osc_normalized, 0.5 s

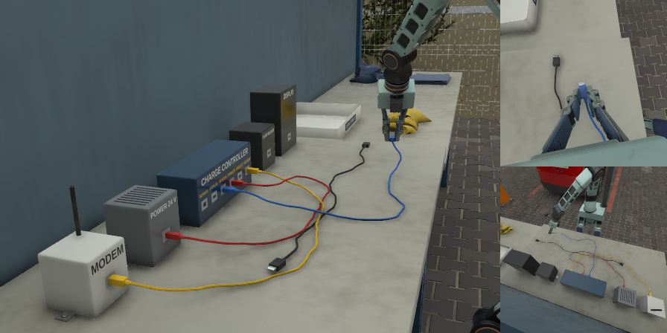R 448 -287 940, 9 -49 -87, -98 -21 1, 16. Base. Camera 235 1278 1345, 37 -88 -31, -92 -38 -4

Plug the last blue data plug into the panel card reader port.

[0.371, 0.171, 0.084, 0.012, -0.001, 0.551, 1.00, 0.000, 0.000, 0.000]
